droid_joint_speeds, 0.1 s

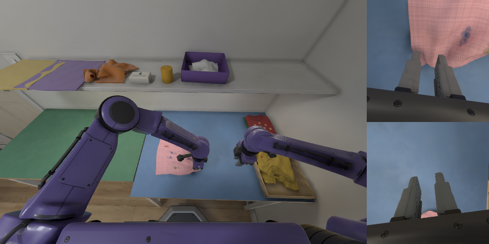R joints 104 77 60 133 -73 -90 -2, 366 -270 132, 0 0 -100, -100 8 -1, 24. L joints 106 -10 47 93 -57 -53 12, 378 -71 41, 0 0 -100, 100 -2 0, 24. Torso joints 764. Base. Head 0 50. Camera 127 -1 716, 64 0 -77, 0 -100 0

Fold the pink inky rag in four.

[0.02, 0.01, 0.01, 0.00, 0.03, -0.02, 0.00, 0.74, 0.32, 0.51, -0.07, 0.63, -0.19, 0.10, 0.00, 0.74, -0.008, 0.000, 0.000, 0.00, 0.00, 0.00]
